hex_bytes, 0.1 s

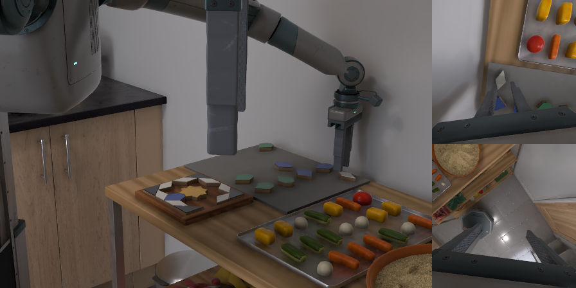R 13 156 549, 0 100 0, -10 0 -100, 128. L 349 577 1568, -1 100 -1, -55 -2 -84, 37. Base. Camera 1487, 0 32 95, 100 -1 0

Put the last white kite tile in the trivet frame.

8008008008008008000008087F67FF7EE807822B5C800800800
